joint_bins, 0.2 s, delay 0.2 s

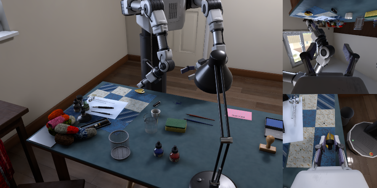R joints 102 -4 78 -29 -68 -16, 483 -322 70, -55 -49 -67, -67 75 0, 24. L joints 97 -15 65 95 -72 -148, 617 -102 146, -3 -97 -25, 100 -3 0, 80. Torso joints 679. Camera 1701 -729 734, -82 27 -50, 34 94 -4

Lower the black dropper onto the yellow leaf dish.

128 128 128 128 128 128 0 128 128 128 128 128 128 213 128
